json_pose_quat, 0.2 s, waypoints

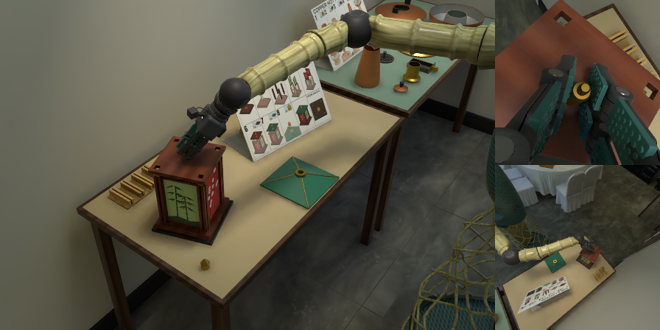R 1031 -39 279, 62 14 -77, 24 -97 1, 15. Base. Camera 697 1172 1222, 10 -77 -63, -99 -12 -1
{"arm": {"position": [1.031, -0.039, 0.279], "rotation": [0.034, -0.935, -0.114, -0.334], "gripper": 0.015}, "base": [0.000, 0.000, 0.000]}

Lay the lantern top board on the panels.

{"arm": {"position": [1.030, -0.039, 0.268], "rotation": [0.034, -0.935, -0.114, -0.335], "gripper": 0.000}}
